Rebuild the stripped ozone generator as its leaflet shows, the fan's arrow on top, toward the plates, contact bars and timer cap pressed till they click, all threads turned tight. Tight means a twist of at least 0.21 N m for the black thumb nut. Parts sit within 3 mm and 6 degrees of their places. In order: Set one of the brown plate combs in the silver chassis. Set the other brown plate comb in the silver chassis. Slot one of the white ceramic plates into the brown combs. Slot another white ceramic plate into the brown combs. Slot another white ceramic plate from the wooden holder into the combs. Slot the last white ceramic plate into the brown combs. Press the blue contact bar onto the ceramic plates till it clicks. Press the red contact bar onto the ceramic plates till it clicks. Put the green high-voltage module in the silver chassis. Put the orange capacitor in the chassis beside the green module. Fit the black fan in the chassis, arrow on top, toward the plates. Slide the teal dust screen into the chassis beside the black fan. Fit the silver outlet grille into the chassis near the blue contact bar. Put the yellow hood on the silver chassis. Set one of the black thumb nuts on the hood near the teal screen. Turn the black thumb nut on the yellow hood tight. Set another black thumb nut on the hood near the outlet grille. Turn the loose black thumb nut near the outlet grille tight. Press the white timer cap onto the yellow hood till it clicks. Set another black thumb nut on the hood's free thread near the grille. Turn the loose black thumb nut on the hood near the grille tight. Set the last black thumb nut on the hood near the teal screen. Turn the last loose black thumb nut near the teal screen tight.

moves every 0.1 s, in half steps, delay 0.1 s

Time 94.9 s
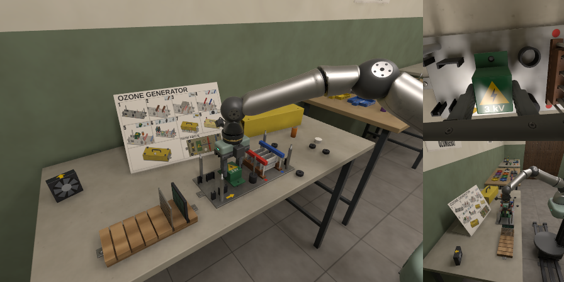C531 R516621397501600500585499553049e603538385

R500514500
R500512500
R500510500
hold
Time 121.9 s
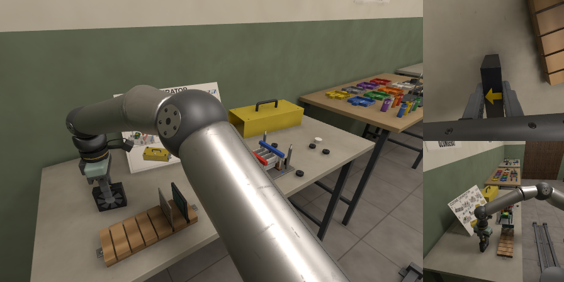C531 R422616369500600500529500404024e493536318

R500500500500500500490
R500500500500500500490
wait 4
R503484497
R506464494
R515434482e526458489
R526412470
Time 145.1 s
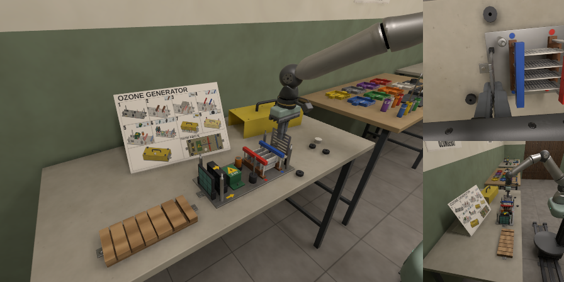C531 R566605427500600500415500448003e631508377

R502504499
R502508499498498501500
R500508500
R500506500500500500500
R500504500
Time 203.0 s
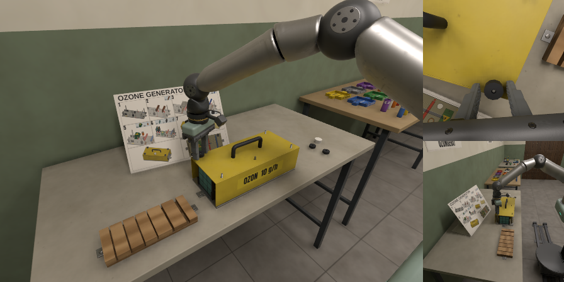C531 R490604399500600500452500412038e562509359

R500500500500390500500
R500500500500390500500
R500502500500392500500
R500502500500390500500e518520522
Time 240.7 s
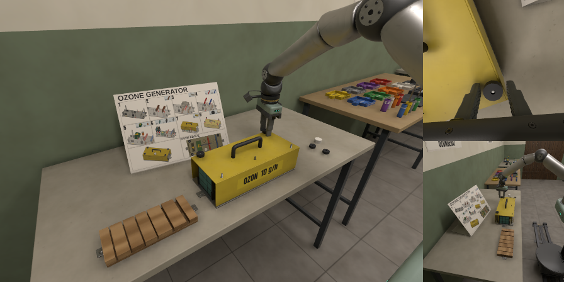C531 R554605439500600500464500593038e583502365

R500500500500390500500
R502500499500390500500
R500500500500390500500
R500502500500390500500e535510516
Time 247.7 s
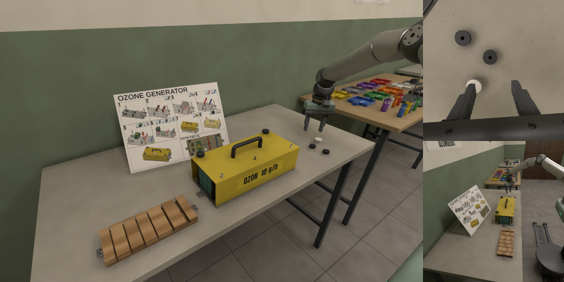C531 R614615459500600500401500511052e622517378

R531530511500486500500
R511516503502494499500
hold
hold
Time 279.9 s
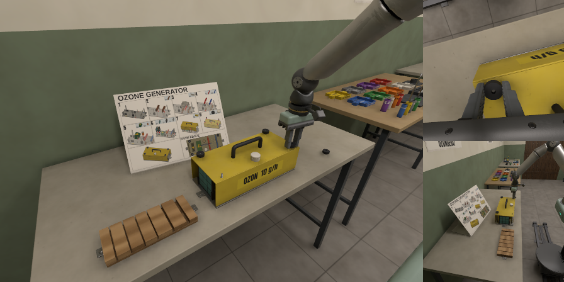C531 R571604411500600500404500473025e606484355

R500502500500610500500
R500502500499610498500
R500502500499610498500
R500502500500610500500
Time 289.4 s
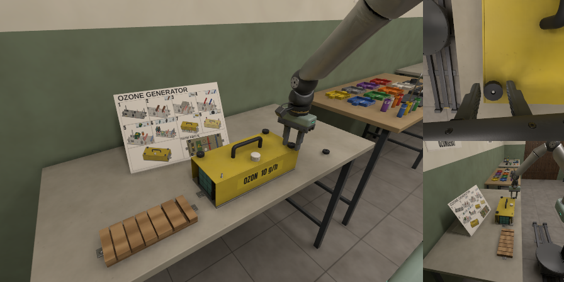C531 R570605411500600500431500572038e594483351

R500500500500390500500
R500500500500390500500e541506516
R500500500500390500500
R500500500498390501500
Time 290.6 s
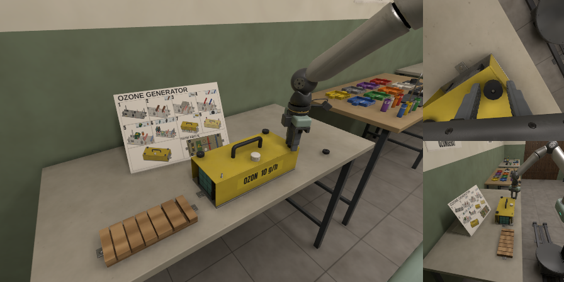C531 R570605411500600500516500401038e619489360

R500500500501390502500
R500500500500392500500
R500500500500392500500e539528516
R500500500500390500500
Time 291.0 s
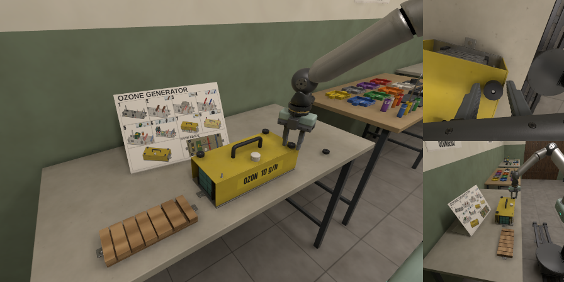C531 R571605411500600500584500446038e627494363

R503500501500390500500
R500500500500398500500
R498500501500438500500
R500500500500478500462
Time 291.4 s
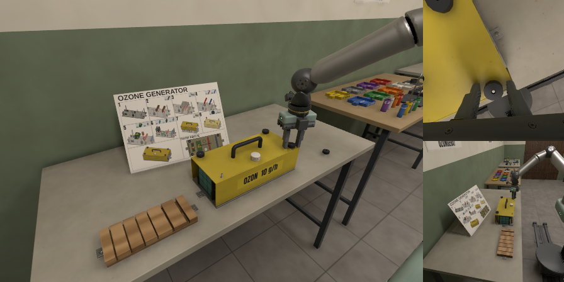C531 R571605412500600500597500525038e634500366

hold
hold
hold
R500502500500510500500
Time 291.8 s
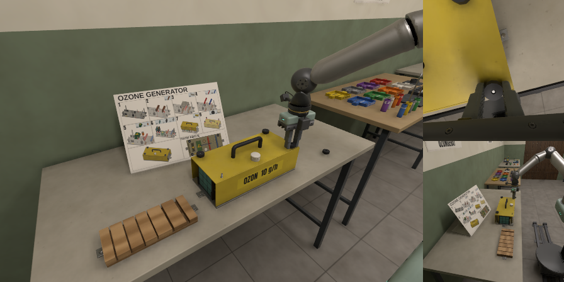C531 R571605412500600500594500534025e635501367

R500502500500548500500e492492496
R499502498500588500500
R499502498500608500500
R499502498500612500500
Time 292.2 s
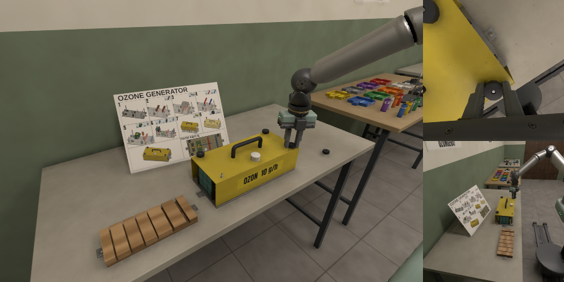C531 R571605412500600500599500489025e632498366

R499502498500610500500
R499502498500610500500
R500502500500610500500e468480487
R500502500500610500500
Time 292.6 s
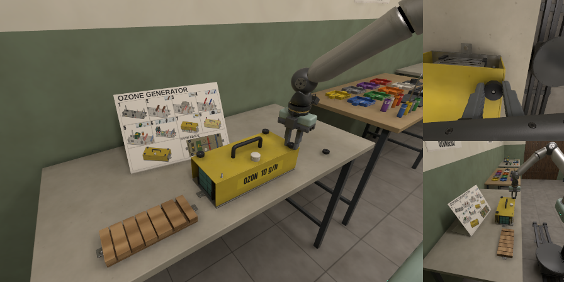C531 R571605412500600500557500418025e624492362

R498502501500612500500
R498502501500610500500
R498502501500610500500
R498502501500610500500
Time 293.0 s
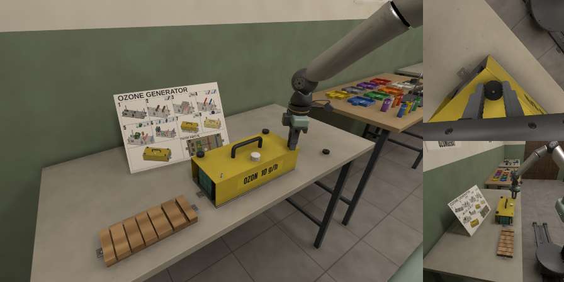C531 R571605411500600500476500403025e616488359

R498502501500610500500
R498502501500610500500e466490488
R498502501500610500500
R498502501500610500500
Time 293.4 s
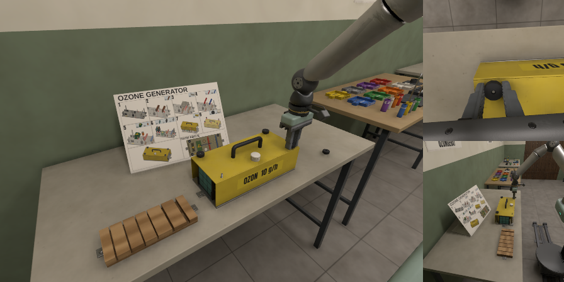C531 R571605411500600500412500453025e608485356

R498502501500610500500
R500502500500610500500
R500502500500612500500
R500502500500606500500e470498491
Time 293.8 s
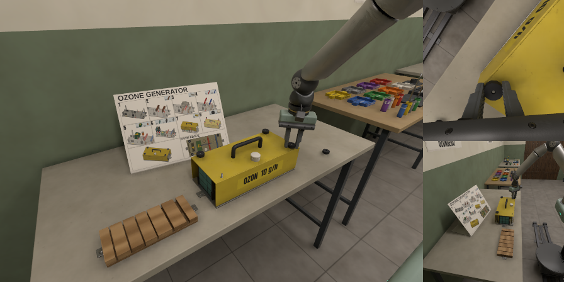C531 R571605411500600500406500534025e599483353

R500502500500566500500
R500502500500526500500
hold
hold
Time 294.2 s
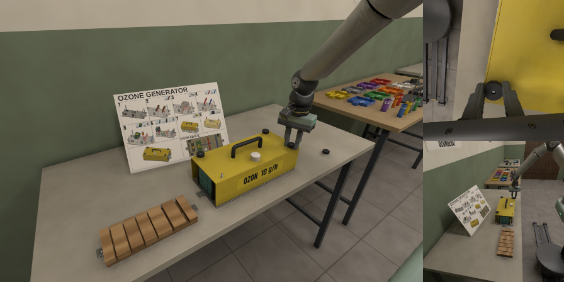C531 R571605411500600500426500567025e595483352

R500502500500504500515
hold
hold
hold
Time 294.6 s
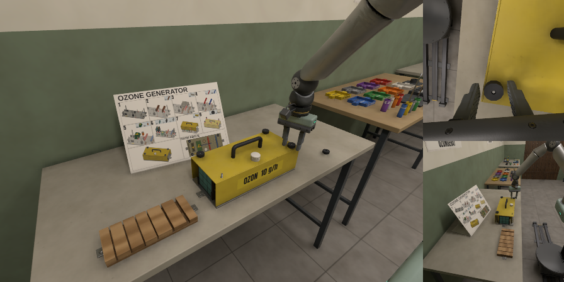C531 R571605411500600500427500568040e595483352

hold
hold
R500484500
R505468503500498500500
R526458515500482500500
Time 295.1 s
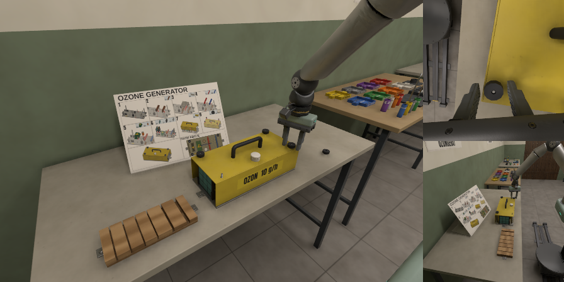C531 R571604411500600500427500568040e595482351

R552464531500466500503
R580492543500450500500
R595522551500440500500
R600542553498438501500
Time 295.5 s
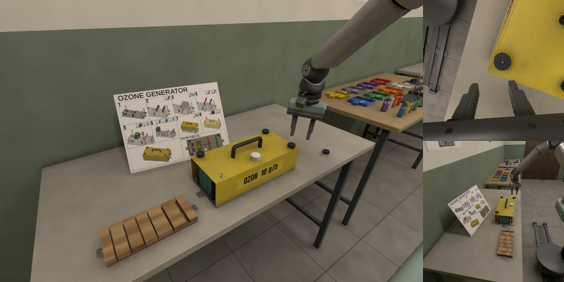C531 R581597417500600501413500549043e603481351

R598548554500438500503
R595552553502438499500
R593554551500438500500e571556544
R587558547500442500500e571562542
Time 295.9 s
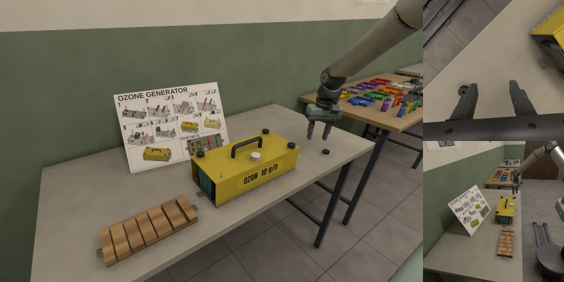C531 R603608429500600500400500503046e617490361

R579558541502450499500e560560535
R551546527502468499500
R526532515500484500500
R508518506500492500500
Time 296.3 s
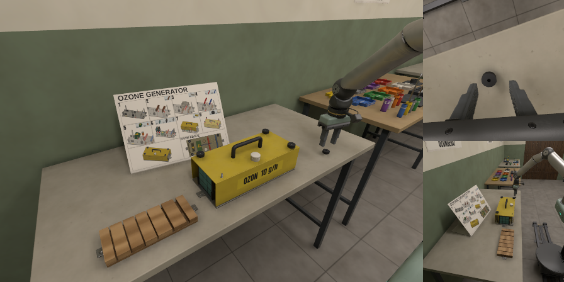C531 R620619438500600500405500468046e630503369

hold
hold
hold
R500508500502504499500
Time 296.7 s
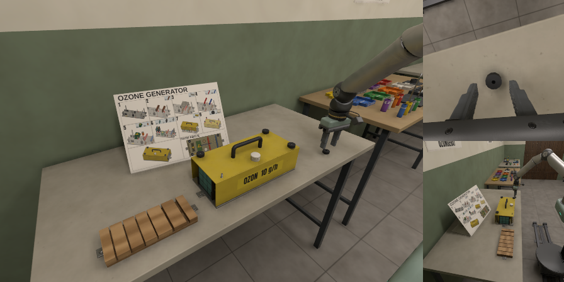C531 R621622438500600500407500464046e631505370

R500518500502506499500
R498528501500504500500
R500530500500504500500
R500526500
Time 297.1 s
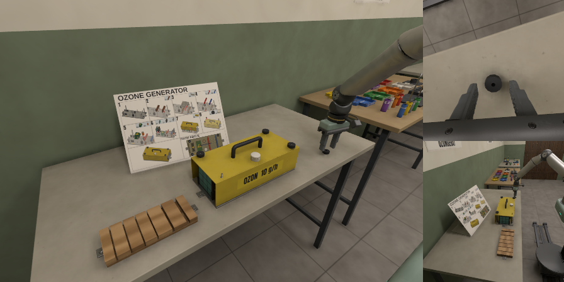C531 R621625438500600500406500467046e631507371

R500520500
R500512500
hold
hold
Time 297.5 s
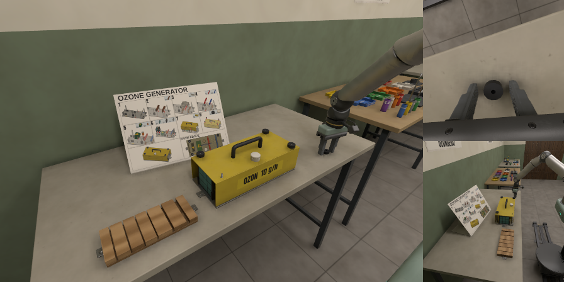C531 R621630438500600501405500468046e630509373

R500500500500500500460
R500500500500500500460
R500500500500500500460
hold
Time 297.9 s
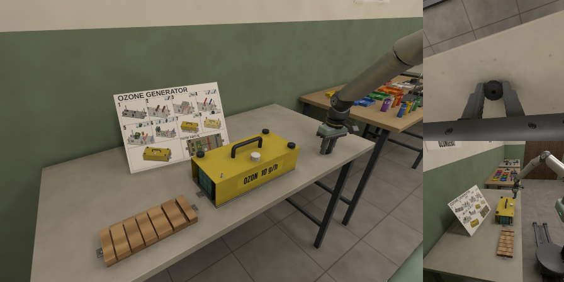C531 R621630438500600501405500468026e630509373

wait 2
R500484500
R500464500
R497432499500498500500
R492408496499494498500
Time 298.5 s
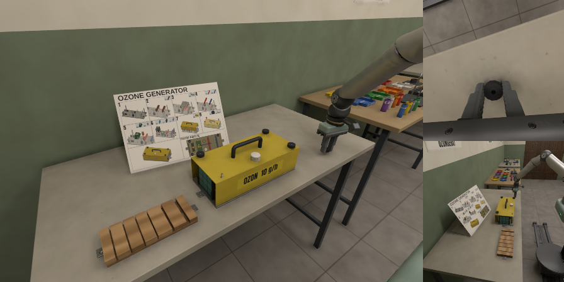C531 R621626438500600501405500468026e630507372

R481394487499484498500
R463396478498470501500
R444410466498452501500
R427428457498438501500
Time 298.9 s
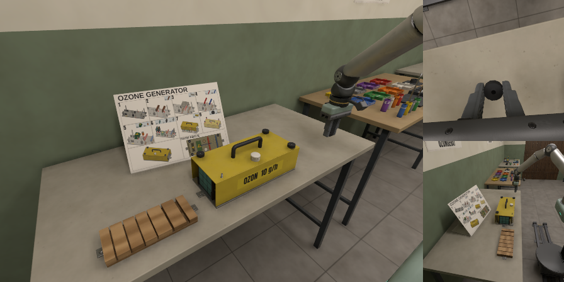C531 R616604436500600501410501456026e629493362

R416452450500432500500e491462465
R411474449500428500500
R412488451500428500500
R411494449498428501500
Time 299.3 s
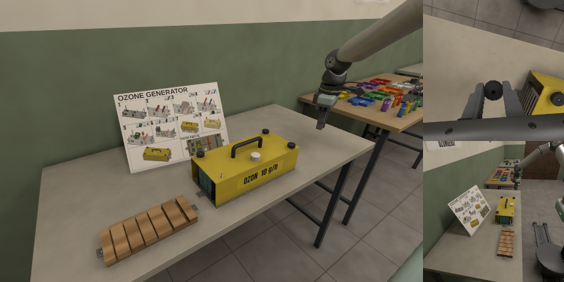C531 R598593425500600501444501417026e626484354

R413496447498426501500
R413496449500426500500
R411496449500428500500
R411496449500428500500
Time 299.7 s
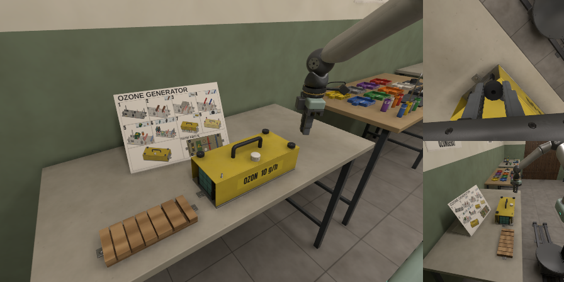C531 R579592414500600500497500400026e621482352

R411496449499428503500e485506507
R411496449499428503500e485510511
R413496449500428500500e477510514
R413496447500428500500
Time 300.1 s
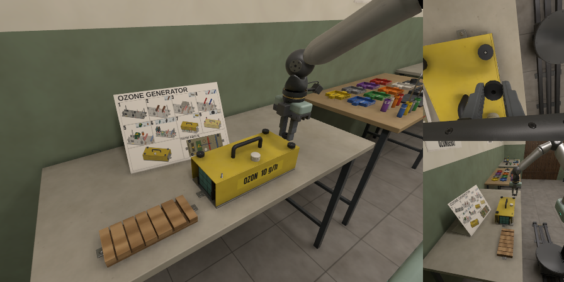C531 R559591403499600500551500414026e617483353

R411496447500428500500
R411498449500428500500
R411498449500426500500
R413496449499426503500
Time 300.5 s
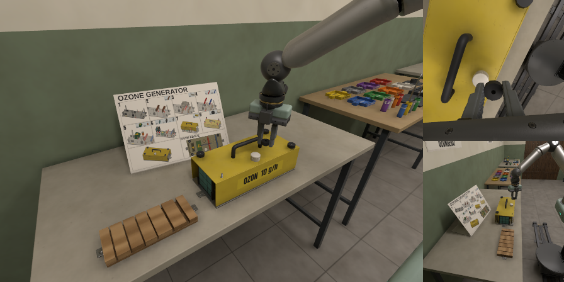C531 R539590391500600500589500454026e610486357

R413498449499428503500
R413500449500428500500
R414506451500430500500e445540525
R422512454501436502500e447542524
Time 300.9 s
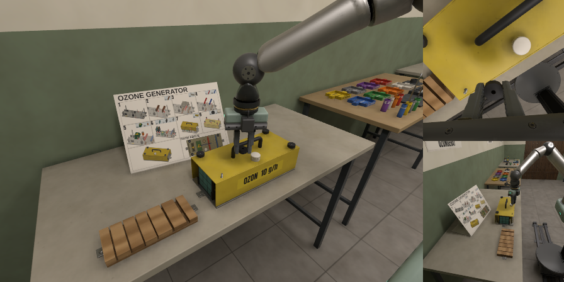C531 R520589380500600499600500510026e599492362

R445518468501454502500
R468518481500474500500
R487512494500490500500
R497506499
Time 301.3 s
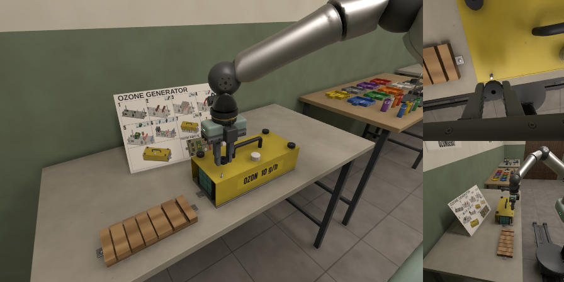C531 R507593372500600500590500545026e590499365

hold
R500500500500500500500
R501502502
R500512500
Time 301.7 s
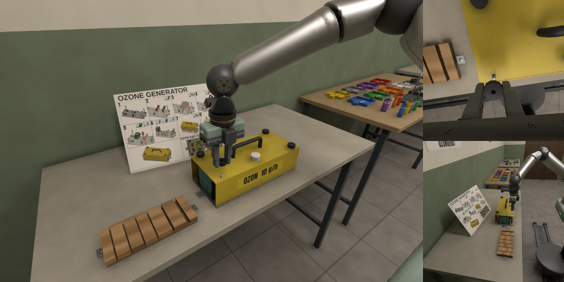C531 R507594372500600500589500545026e590499366

R502524499
R502528499
R500526500
R498520501
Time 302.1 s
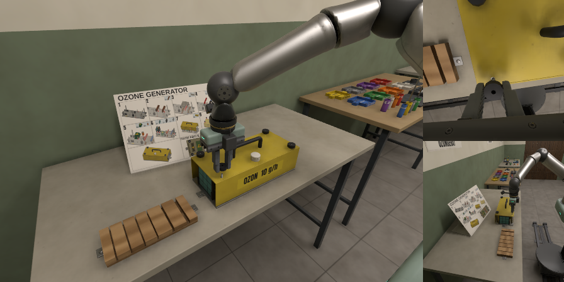C531 R507598372500600500589500545026e589501367

R500514500
R500510500
R500510500
hold
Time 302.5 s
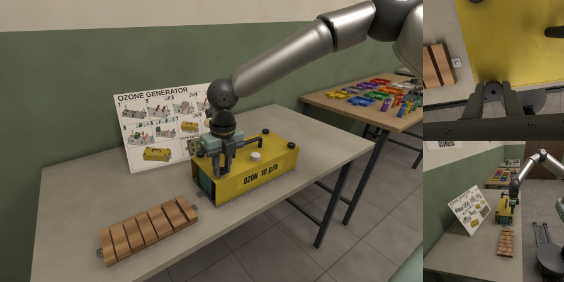C531 R507602372500600500589500545026e588502367

hold
hold
R500508500
R500514500500508500500
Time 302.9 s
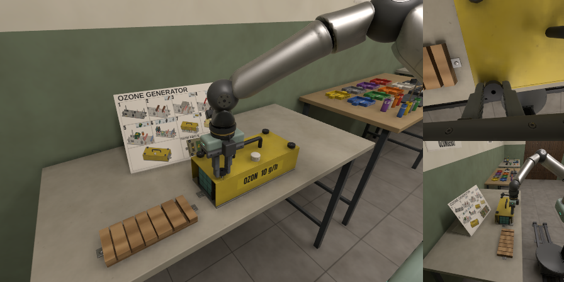C531 R507602372500600500589500545026e588503368

R500510500500546500500
R500502500502586499500e485480480
R500502500500604500500
R500502500500610500500
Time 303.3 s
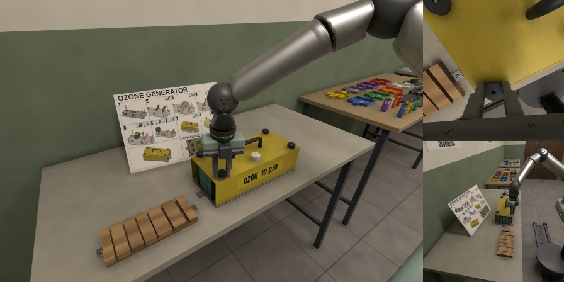C531 R507604372500600500600500503025e586501366

R500502500500610500500
R500502500500608500500
R498502501500608500500
R498502501500610500500e479482473
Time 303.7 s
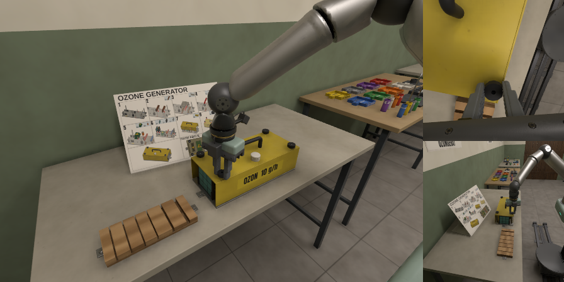C531 R507604372500600500569500427025e581495359

R498502501500610500500
R498502501500608500500
R498502501500608500500
R498502501500608500500
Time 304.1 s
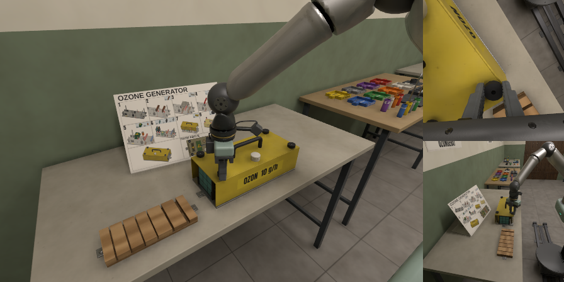C531 R507604372500600500492500400025e576490352

R498502501500608500500
R498502501500610500500
R498502501500610500500e479494475
R499502503500608500500
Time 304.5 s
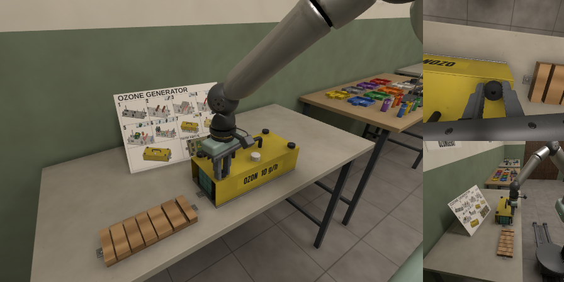C531 R507604372500600500421500439025e571487344

R499502503500608500500
R499502503500608500500
R499502503500610500500
R499502503500610500500
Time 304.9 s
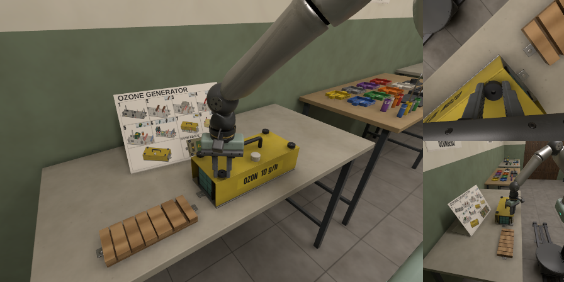C531 R507604372500600500402500518025e566486338

R499502503500608500500
R501502502500608500500
R501502502500608500500
R501502502500602500500e482500478
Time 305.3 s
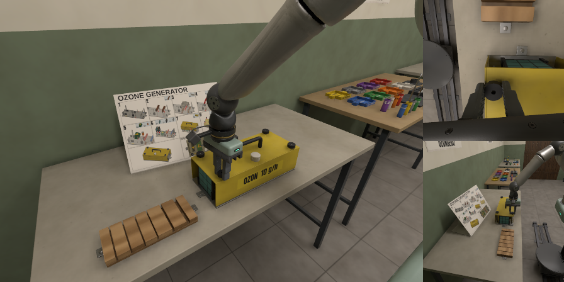C531 R507604372500600500447500585025e561485332

R501502502500564500500
hold
hold
hold
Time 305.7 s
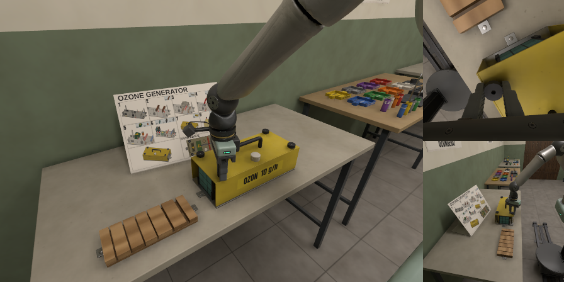C531 R507604372500600499484501599025e558485329

hold
R501502502502500499513
hold
hold
hold
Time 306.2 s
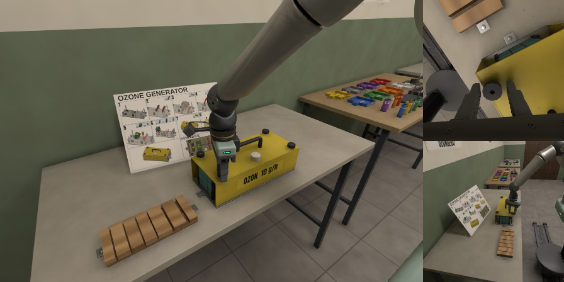C531 R507604372500600500484500599038e558485329

R499498498500490500500
R499500498500452500500
R500500500500412500500
R501500502500394500500
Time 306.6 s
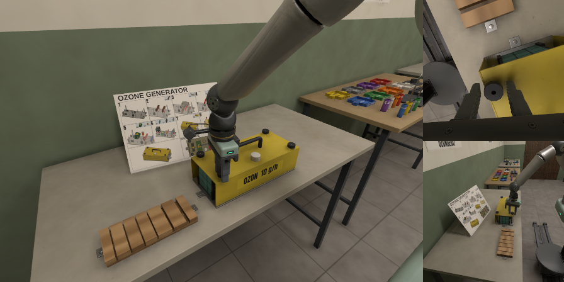C531 R507604372500600500460500591038e559485329

R500500500500390500500
R500500500500390500500
R500500500500390500500e527504535
R500500500498390501500
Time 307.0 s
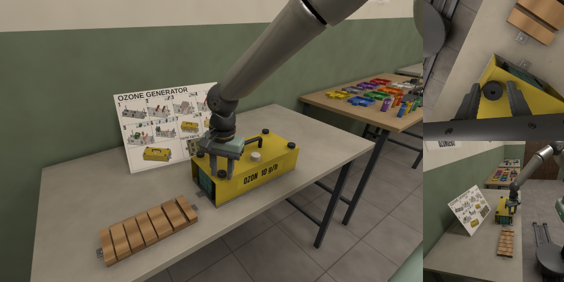C531 R507604372500600500405500531038e563485335

R500500500498390501500
R500500500500390500500
R500500500500390500500
R500500500500390500500
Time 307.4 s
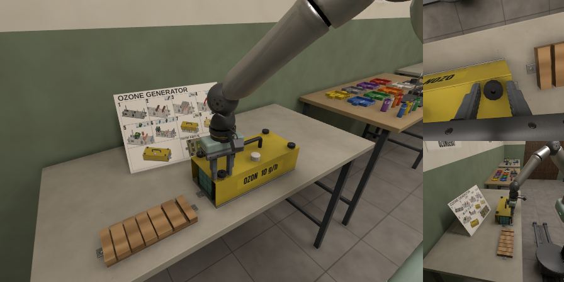C531 R507604372500600500414500449038e569487343

R500500500500390500500
R500500500500392500500
R501500502500392500500e527518535
R500500500500390500500
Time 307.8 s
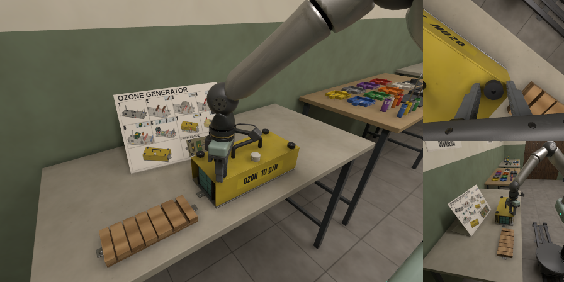C531 R507604372500600500481500402038e574489349

R500500500500390500500
R499500498500390500500
R500500500500390500500
R501500502500390500500
